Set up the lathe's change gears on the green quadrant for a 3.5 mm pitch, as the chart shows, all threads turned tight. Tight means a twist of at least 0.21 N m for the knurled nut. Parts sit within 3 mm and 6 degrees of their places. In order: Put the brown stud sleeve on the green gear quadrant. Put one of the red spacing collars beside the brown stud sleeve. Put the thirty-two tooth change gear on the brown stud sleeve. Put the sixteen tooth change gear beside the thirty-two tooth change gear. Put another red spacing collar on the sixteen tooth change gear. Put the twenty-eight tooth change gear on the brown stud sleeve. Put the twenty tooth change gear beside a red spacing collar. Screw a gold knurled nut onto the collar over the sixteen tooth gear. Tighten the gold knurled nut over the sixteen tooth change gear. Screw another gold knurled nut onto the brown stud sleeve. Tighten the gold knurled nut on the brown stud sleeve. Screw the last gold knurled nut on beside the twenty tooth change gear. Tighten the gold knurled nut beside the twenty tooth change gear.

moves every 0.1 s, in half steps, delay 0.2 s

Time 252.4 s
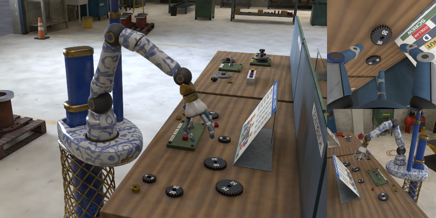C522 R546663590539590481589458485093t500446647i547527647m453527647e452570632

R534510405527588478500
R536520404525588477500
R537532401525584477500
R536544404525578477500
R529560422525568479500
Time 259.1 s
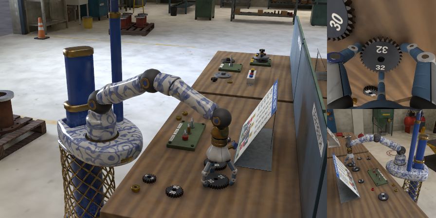C522 R553694558500600500515500401097t500443647i549528647m451528647e490610605

Rt500525497i466480492m535479492
Rt500526496i465480491m536479491
Rt500526497
R498498501500498500500
R498474501500494500500i466482492m534480492
R499444503500488500500
R497410514499466498500
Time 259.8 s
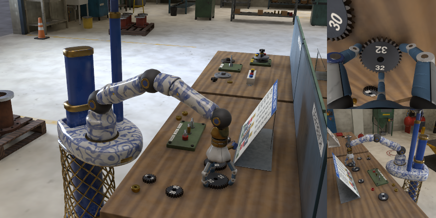C522 R553694558500600500515500401093t500444646i547526647m453527647e490610605

R492390531495444496500
R486392556487428487500
R481412578476422477500
R475436592466422469500
R476456596462420467500
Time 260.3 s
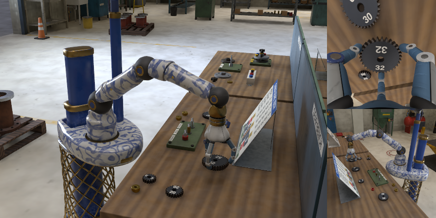C522 R552673564505600496552494415093t500445647i547526647m453527647e482595611

R474472597463418479500
R475484599464414492500
R479490601468412506500
R479494598471412514500
R478496597472410515500
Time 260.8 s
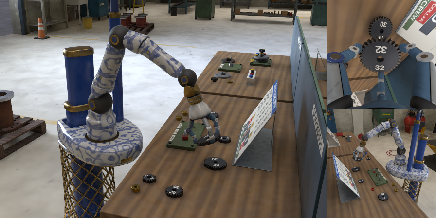C522 R547663589538590480589458482093t500444647i547525647m453526647e455571631

R478496599472408515500
R479496601472410515500
R480498603472410515500i465483492m533480492
R480502603477410519500
R481506604483412530500
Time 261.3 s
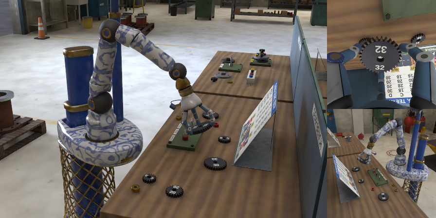C522 R541663616541591488572476565093t500444647i547525647m453526647e446567640

R483514601489416542500
R485518600494422551500
R487518596497432547500i465483491m533479491
R486516587496442535500
R490520556498460520500
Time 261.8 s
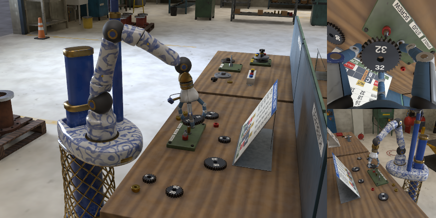C522 R535667644516599499505500600093t500444647i547526647m453526647e452568639

R496524527502478506500
R499518506
R498506501
R500498500500500500500
Ri467482491
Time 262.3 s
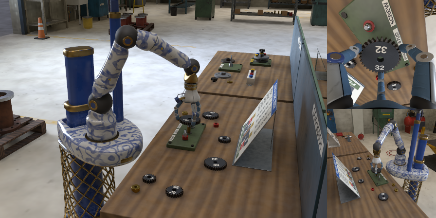C522 R533673657500600500473500596093t500444647i546526647m452526647e463573637

hold
hold
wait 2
R496498500
R492502503
hold
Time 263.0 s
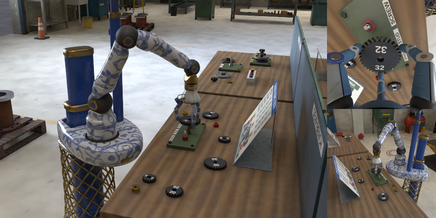C522 R533674657500600500473500596093t500444647i546526647m452526647e463573636

R498500501
R500510500
R500522500
R498522501
R499518498
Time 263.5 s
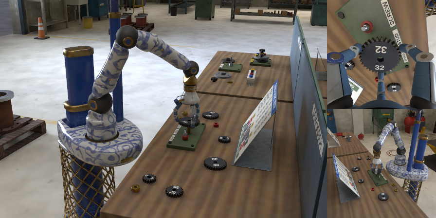C522 R532676657500600500473500596093t500444647i546526647m452526647e464573636

R499520498
R500526500
R500524500
R500518500
R498510501
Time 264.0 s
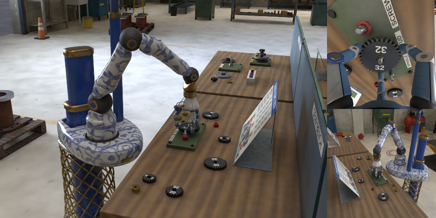C522 R532684657500600500473499596093t500444647i546526647m452526647e468575635

R498502501
R499496498i467481491
hold
hold
hold
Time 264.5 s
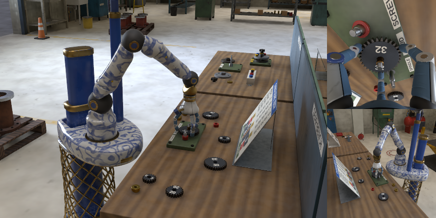C522 R532687658500600500473499596093t500444647i546525647m452526647e470576635

R500500500t500513500i483490498m518489498
R500500500500498500500t500501500i500500501m500500501
Rt500499500i501501500m499500500
R498500501498500501500t500499500i501501500m499501500
R498500501t500499500i501501500m499500500
Rt500498500i502501500m498501500
Rt500495500i506504500m495504500
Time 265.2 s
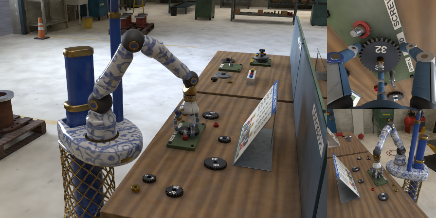C522 R532687657500600500472500596098t500441647i549526647m450527647e470576635

Rt500494500i505504500m495504500
Rt500498500m497503500
R500498500
R500478500
R500452500t500505500
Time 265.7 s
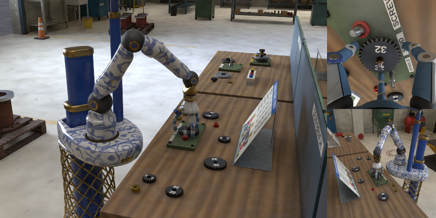C522 R532687658499600500472500596110t500435647i554530647m445531647e470577635

R494426490501502497500t500510500i495498500m505498500
R487408475501506494500t500514500i491495500m510495500
R471422443500508481500t500509500
R455452410500510462500t500505500i491495500m510494500
R444476389494512457500t500502500i490495500m510494500
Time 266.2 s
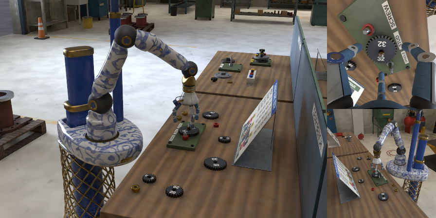C522 R531673655502600500474500597098t500446647i550529647m449529647e460571637

R442486383489514464500t500503500i491495500m509495500
R445492383490516480500t500503500i496498500m504498500
R447498382492518498500t500504500i497498500m503499500
R447500382492518505500t500505500
R447500380492520505500t500501499i498499499m501499499
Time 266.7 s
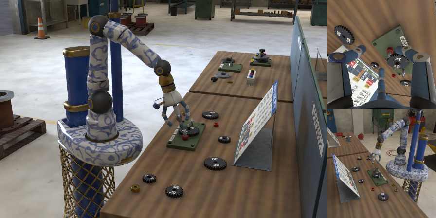C522 R518665626532594493488512599074t500452647i538522647m462522647e432565654

R446498381489520502500t500505499i493496498m507495498
R447498382488518500500t500502500i500500499m500499500
R447502380495518508500
R450508380507518522500i503502501m497502501
R452520379521516534500
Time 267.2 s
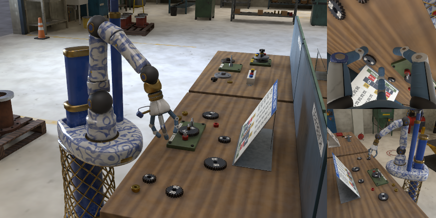C522 R504665594529594480505519598063t500458646i533519646m467519646e432565651

R455534384534514538500
R464554407530512528500
R473574434517510515500
R484570467504506507500
R494554487499504503500
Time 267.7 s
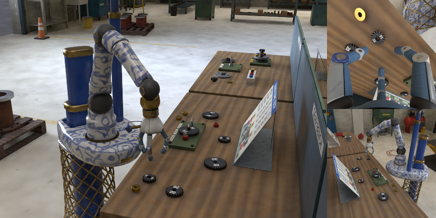C522 R491672564503600498516502599068t500458647i536521647m464521647e444571622

R501532497
R500514500
R500504500
R500502500
hold
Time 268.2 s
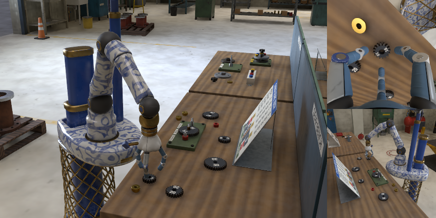C522 R489684560500600500519500598068t500458647i536521647m464521647e447575613

hold
R501518502500502500500t500501500i499499500m501499500
R502536503500504500500t500503499i496497499m504498499
R501540502t500512498i485491496m515491496
R500532500t500504500i496498500m504498500
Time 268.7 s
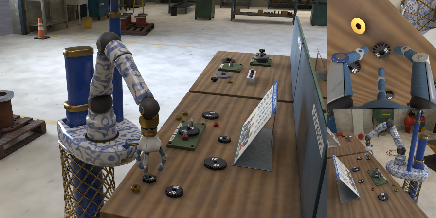C522 R489686560500600500520500598067t500458647i536521647m464521647e448576612

R500520500t500507501i495497501m505497501
R500510500t500508501i503502502m497502502
R500506500t500509497i488493496m512494496
R500504500t500516493i476486489m524487489
Rt500521490i467481482m532481482
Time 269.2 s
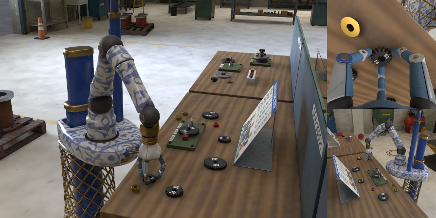C522 R489693560500600500521500598050t500467647i529517647m471516647e450578609

Rm530484483
Rm529487485
Rm529489485
R498496501
R498472501m529490485
